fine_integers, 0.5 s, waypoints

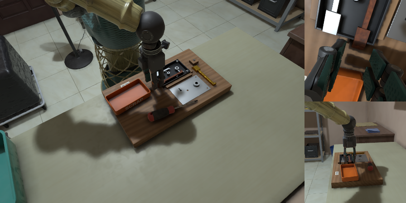R 684 -19 85, 0 1 -100, 99 17 0, 38. Base. Camera 1142 -181 640, -54 17 -82, 38 92 -6
68438,-1942,8515,-20245,-23997,-101,3842,0,0,0

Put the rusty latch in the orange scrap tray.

68491,-2011,6487,-20266,-23989,-125,3842,-19,2,1
